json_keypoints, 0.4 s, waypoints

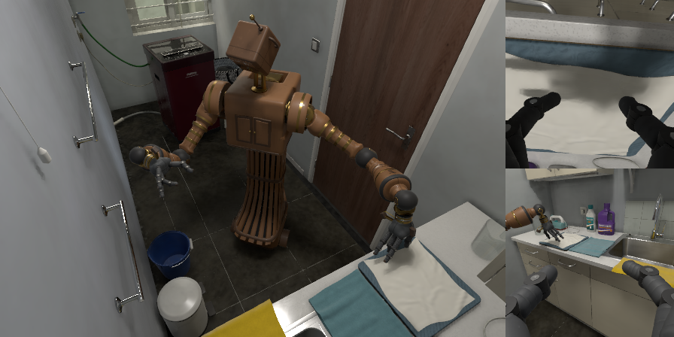R 638 -126 1226, 21 98 -3, 98 -21 4, 70, tips 0 -44 145, 23 103 129, 0 43 147, -23 103 129. L 515 741 975, 20 20 -96, -71 71 0, 62, tips 0 41 145, 23 -103 129, 0 -39 146, -23 -97 134. Camera 1314 397 1998, -70 -24 -67, -32 95 -1
{"right": {"points": [612.2, -243.2, 1229.5, 594.3, -116.6, 1223.9, 681.6, -135.7, 1227.6], "thumb": [0.0, -44.5, 144.8], "index": [23.0, 102.5, 129.2], "middle": [0.0, 42.7, 146.5], "ring": [-23.0, 102.5, 129.2]}, "left": {"points": [491.6, 717.7, 1090.0, 486.4, 770.3, 974.6, 544.5, 711.9, 974.8], "thumb": [0.0, 41.1, 145.2], "index": [23.0, -103.0, 128.6], "middle": [0.0, -38.9, 146.4], "ring": [-23.0, -97.1, 133.9]}}

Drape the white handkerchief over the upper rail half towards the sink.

{"right": {"points": [640.1, -236.3, 1228.0, 606.4, -112.7, 1228.0, 695.9, -120.9, 1228.1], "thumb": [0.0, -44.2, 145.2], "index": [23.0, 102.3, 129.3], "middle": [0.0, 43.4, 146.5], "ring": [-23.0, 102.3, 129.3]}, "left": {"points": [490.5, 719.3, 1090.0, 484.8, 772.3, 974.6, 543.8, 713.0, 974.8], "index": [23.0, -103.4, 128.1], "middle": [0.0, -39.9, 146.7], "ring": [-23.0, -101.1, 130.9]}}
